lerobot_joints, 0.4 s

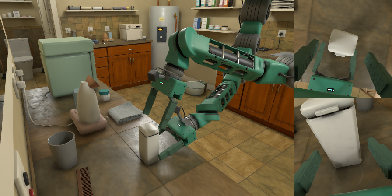R joints -33 20 10 55 111 32 57, 680 92 41, 94 14 -30, 14 -99 0, 91. L joints -16 25 41 44 137 105 -11, 678 90 153, 42 6 -91, 15 -99 0, 91. Torso joints 413. Base. Camera 880 589 459, -31 -86 -40, -94 34 -1
{"right_j1.pos": -33.1, "right_j2.pos": 19.5, "right_j3.pos": 10.3, "right_j4.pos": 55.4, "right_j5.pos": 111.3, "right_j6.pos": 31.8, "right_j7.pos": 57.2, "right_grip.pos": 87, "left_j1.pos": -15.6, "left_j2.pos": 25.5, "left_j3.pos": 40.9, "left_j4.pos": 43.5, "left_j5.pos": 136.9, "left_j6.pos": 105.1, "left_j7.pos": -10.7, "left_grip.pos": 87, "t1.pos": 413.4, "forward.pos": 0.0, "left.pos": 0.0, "turn_left.pos": 0.0}

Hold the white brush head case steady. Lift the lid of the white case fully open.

{"right_j1.pos": -32.3, "right_j2.pos": 25.6, "right_j3.pos": 6.8, "right_j4.pos": 50.2, "right_j5.pos": 107.0, "right_j6.pos": 29.4, "right_j7.pos": 63.3, "right_grip.pos": 75, "left_j1.pos": -15.5, "left_j2.pos": 24.1, "left_j3.pos": 39.4, "left_j4.pos": 44.6, "left_j5.pos": 138.7, "left_j6.pos": 101.4, "left_j7.pos": -9.1, "left_grip.pos": 77, "t1.pos": 413.4, "forward.pos": -0.1, "left.pos": 0.2, "turn_left.pos": 0.0}
